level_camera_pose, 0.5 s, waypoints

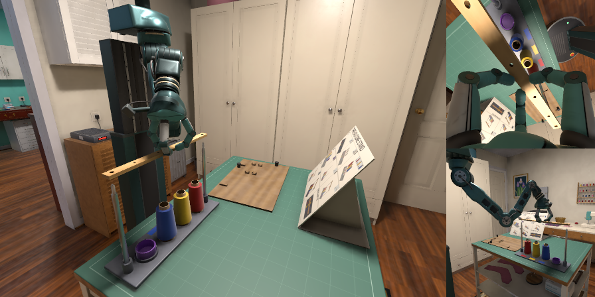R -139 191 526, 0 100 0, -3 0 100, 26, tips 0 -20 135, 21 12 136, -17 10 134. Base. Camera 452, 0 32 95, 100 0 0
R465548381500600500497500600026t500500500i500500500m500500500 B500500500

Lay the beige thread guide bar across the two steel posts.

R465550381500600500497500600011t500503498i491495496m505497497
